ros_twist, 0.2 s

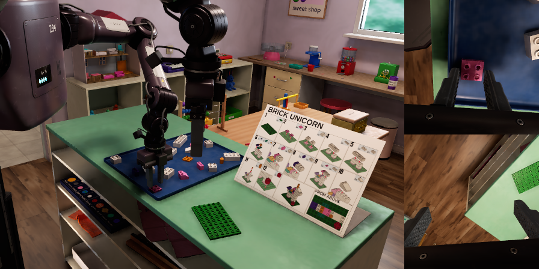R 488 -153 378, 0 0 -100, 0 100 0, 110. L 337 245 38, 0 0 -100, 70 71 0, 32. Base. Camera 509 -782 644, -2 92 -38, 100 4 5

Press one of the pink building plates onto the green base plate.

right_twist: {linear: {x: 0.000, y: 0.000, z: 0.000}, angular: {x: 0.00, y: 0.00, z: 0.00}}
right_gripper: {position: 0.110}
left_twist: {linear: {x: 0.005, y: 0.003, z: -0.054}, angular: {x: 0.00, y: -0.04, z: -0.04}}
left_gripper: {position: 0.032}
cmd_vel: {linear: {x: 0.000, y: 0.000}, angular: {z: 0.00}}
